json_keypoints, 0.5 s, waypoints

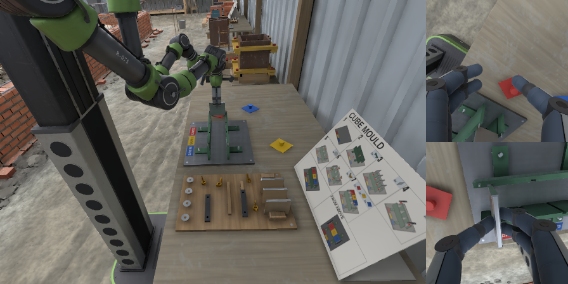R 364 322 996, 0 -14 -99, 1 -99 14, 1, tips 0 -9 144, 12 9 146, -12 9 146. L 254 529 1012, 0 0 -100, 87 50 0, 39, tips 0 29 145, 12 -27 147, -12 -28 147. Base. Camera 390 -656 1500, -5 80 -60, 100 2 -6
{"right": {"points": [364.1, 339.6, 1114.5, 364.4, 333.0, 994.2, 364.6, 311.9, 997.3], "thumb": [0.0, -9.4, 144.3], "index": [11.5, 9.1, 146.3], "middle": [-11.5, 9.1, 146.3]}, "left": {"points": [253.8, 529.5, 1132.4, 279.5, 543.8, 1012.4, 228.2, 514.2, 1012.5], "thumb": [0.0, 28.8, 145.4], "index": [11.5, -27.5, 146.8], "middle": [-11.5, -27.6, 146.8]}, "base": [0.0, 0.0, 0.000]}

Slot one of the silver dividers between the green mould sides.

{"right": {"points": [365.1, 338.5, 1056.7, 364.5, 332.3, 936.4, 364.5, 312.5, 939.1], "thumb": [0.0, 17.7, 127.4], "index": [11.5, -15.8, 132.4], "middle": [-11.5, -15.7, 132.4]}, "left": {"points": [253.8, 529.0, 1132.7, 279.6, 543.3, 1012.6, 228.3, 513.7, 1012.7], "thumb": [0.0, 29.3, 145.4], "index": [11.5, -27.4, 146.8], "middle": [-11.5, -27.5, 147.0]}, "base": [-0.1, 0.3, 0.000]}
